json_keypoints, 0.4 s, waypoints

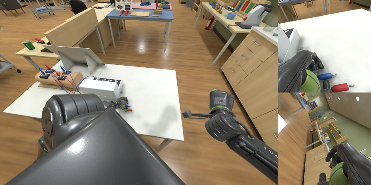R 508 -24 251, 61 -17 -78, 75 46 48, 18, tips 17 24 107, 17 70 107, 6 44 74, -10 41 65, -21 39 60. L 278 381 -4, 33 -33 -88, -70 -71 1, 18, tips 17 -24 106, 17 -70 107, 6 -44 74, -10 -40 66, -22 -39 60. Base. Head 45 52. Camera 73 54 651, 44 44 -79, 71 -71 0
{"right": {"points": [435.7, -3.0, 344.5, 494.0, -32.7, 242.1, 522.7, -15.1, 260.5], "thumb": [16.6, 23.6, 106.7], "index": [16.9, 70.1, 107.4], "middle": [6.2, 43.7, 74.3], "ring": [-9.6, 40.7, 65.4], "little": [-21.1, 39.0, 59.5]}, "left": {"points": [238.9, 421.4, 102.5, 264.7, 367.8, -3.4, 291.3, 394.6, -3.7], "thumb": [17.2, -24.0, 105.5], "index": [17.0, -69.8, 107.1], "middle": [6.4, -43.9, 74.0], "ring": [-9.9, -40.1, 66.1], "little": [-21.6, -38.8, 59.8]}, "base": [0.0, 0.0, 0.000], "head": [0.787, 0.907]}

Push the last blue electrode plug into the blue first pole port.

{"right": {"points": [435.9, -2.9, 344.7, 494.0, -32.7, 242.2, 522.8, -15.0, 260.6], "thumb": [16.8, 23.2, 106.9], "index": [16.6, 69.9, 107.3], "middle": [6.2, 43.7, 73.7], "ring": [-9.7, 40.7, 65.5], "little": [-21.6, 39.0, 59.6]}, "left": {"points": [235.4, 418.1, 101.2, 263.6, 367.2, -4.8, 285.3, 389.1, -5.1], "thumb": [17.3, -28.4, 106.5], "index": [17.0, -65.8, 108.1], "middle": [6.4, -43.9, 74.1], "ring": [-10.0, -40.2, 65.8], "little": [-21.2, -39.3, 59.5]}, "base": [0.1, -0.1, 0.000], "head": [0.785, 0.907]}
